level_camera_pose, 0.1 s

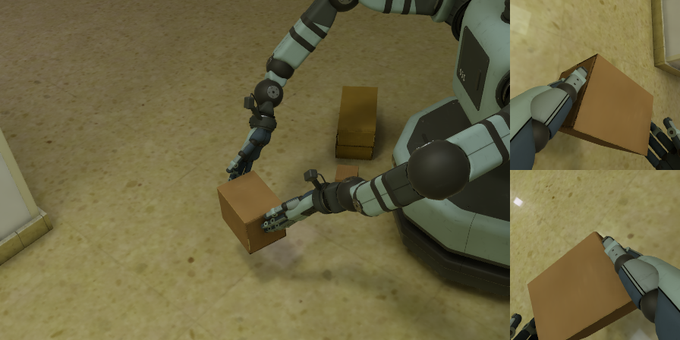R -70 904 1005, 23 31 -92, -72 69 5, 25, tips 47 87 62, 23 120 82, 4 129 85, -15 121 83. L -23 905 949, -55 7 83, 51 -76 40, 26, tips 46 -87 62, 22 -121 81, 4 -130 84, -15 -122 81. Camera 1176, -5 66 75, 100 8 0
R483726501523531408428569505025t500500500i500500500m500500500r500500500 L494726487445507583551424540026t500500500i500500500m500500500r500500500

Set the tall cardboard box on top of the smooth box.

R485725511526529408429570502021i499497503m500497504r501499500 L496724500447505584552424538011i501500500m502510511r500501501
